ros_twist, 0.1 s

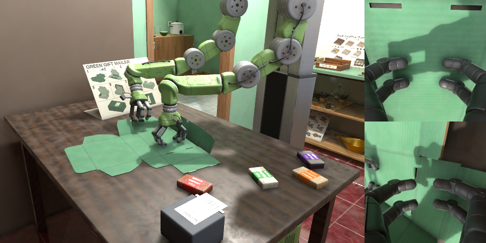R 556 -210 35, 5 54 -84, 22 -83 -52, 24, tips 19 -20 131, 18 20 131, -18 20 131, -18 -20 130. L 508 2 -1, 1 0 -100, 100 5 1, 48, tips 18 31 130, 18 -33 129, -18 -33 129, -18 31 129. Base. Camera 1003 1071 544, -43 -83 -35, -89 45 2

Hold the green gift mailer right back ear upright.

right_twist: {linear: {x: 0.073, y: 0.003, z: -0.009}, angular: {x: 0.18, y: 0.13, z: -0.37}}
right_gripper: {position: 0.024}
right_thumb: {thumb_x: 0.000, thumb_y: 0.000, thumb_z: 0.000}
right_index: {index_x: 0.000, index_y: 0.000, index_z: 0.000}
right_middle: {middle_x: 0.000, middle_y: 0.000, middle_z: 0.000}
right_ring: {ring_x: 0.000, ring_y: 0.000, ring_z: 0.000}
left_twist: {linear: {x: -0.004, y: 0.000, z: 0.003}, angular: {x: 0.00, y: 0.00, z: 0.00}}
left_gripper: {position: 0.048}
left_thumb: {thumb_x: 0.000, thumb_y: 0.000, thumb_z: 0.000}
left_index: {index_x: 0.000, index_y: 0.000, index_z: 0.000}
left_middle: {middle_x: 0.000, middle_y: 0.004, middle_z: 0.010}
left_ring: {ring_x: 0.000, ring_y: 0.000, ring_z: 0.000}
cmd_vel: {linear: {x: 0.000, y: 0.000}, angular: {z: 0.00}}
